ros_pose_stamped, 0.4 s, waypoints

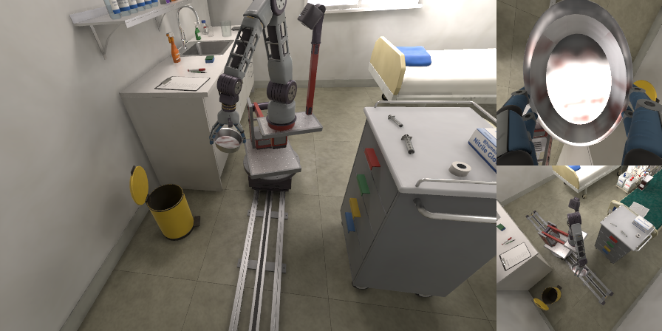R 593 -321 897, -1 -16 -99, 6 -98 16, 126, tips 19 -74 145, 18 73 146, -18 72 147, -18 -72 146. Base. Camera 1495 -299 1493, -76 5 -65, 13 99 -7
pose: {position: {x: 0.5926, y: -0.3205, z: 0.8969}, orientation: {x: 0.996, y: 0.029, z: -0.009, w: 0.082}}
gripper: {position: 0.1261}
thumb: {thumb_x: 0.0185, thumb_y: -0.0737, thumb_z: 0.1452}
index: {index_x: 0.0184, index_y: 0.0728, index_z: 0.1460}
middle: {middle_x: -0.0184, middle_y: 0.0719, middle_z: 0.1467}
ring: {ring_x: -0.0184, ring_y: -0.0722, ring_z: 0.1463}
base: {forward: 0.0000, left: 0.0000, turn_left: 0.000}

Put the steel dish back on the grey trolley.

pose: {position: {x: 0.6429, y: -0.1837, z: 0.9671}, orientation: {x: 0.961, y: 0.260, z: -0.089, w: 0.037}}
gripper: {position: 0.1152}
thumb: {thumb_x: 0.0182, thumb_y: -0.0685, thumb_z: 0.1470}
index: {index_x: 0.0179, index_y: 0.0602, index_z: 0.1500}
middle: {middle_x: -0.0184, middle_y: 0.0470, middle_z: 0.1523}
ring: {ring_x: -0.0184, ring_y: -0.0402, ring_z: 0.1528}
base: {forward: 0.0001, left: 0.0000, turn_left: 0.000}
